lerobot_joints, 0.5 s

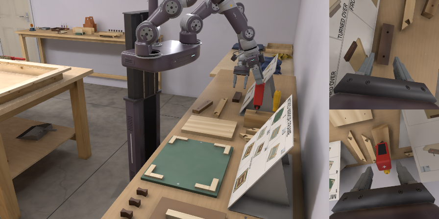R joints -30 44 4 95 -18 17 31, 525 63 244, 36 11 -93, -28 96 0, 66. L joints 59 51 39 75 31 38 17, 287 425 63, 12 -43 -89, -97 -26 0, 54. Torso joints 886. Base. Camera 957 -1268 659, -55 74 -39, 80 60 0
{"right_j1.pos": -30.5, "right_j2.pos": 44.1, "right_j3.pos": 3.7, "right_j4.pos": 94.5, "right_j5.pos": -18.4, "right_j6.pos": 16.6, "right_j7.pos": 31.1, "right_grip.pos": 70, "left_j1.pos": 58.9, "left_j2.pos": 50.6, "left_j3.pos": 39.0, "left_j4.pos": 75.3, "left_j5.pos": 31.5, "left_j6.pos": 38.3, "left_j7.pos": 17.0, "left_grip.pos": 57, "t1.pos": 886.1, "forward.pos": 0.0, "left.pos": 0.0, "turn_left.pos": 0.0}

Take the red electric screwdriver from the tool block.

{"right_j1.pos": -30.0, "right_j2.pos": 52.3, "right_j3.pos": 6.8, "right_j4.pos": 87.9, "right_j5.pos": -24.8, "right_j6.pos": 11.8, "right_j7.pos": 37.9, "right_grip.pos": 70, "left_j1.pos": 58.3, "left_j2.pos": 57.1, "left_j3.pos": 39.7, "left_j4.pos": 70.7, "left_j5.pos": 34.0, "left_j6.pos": 36.1, "left_j7.pos": 15.2, "left_grip.pos": 15, "t1.pos": 886.1, "forward.pos": -0.1, "left.pos": -0.3, "turn_left.pos": 0.0}
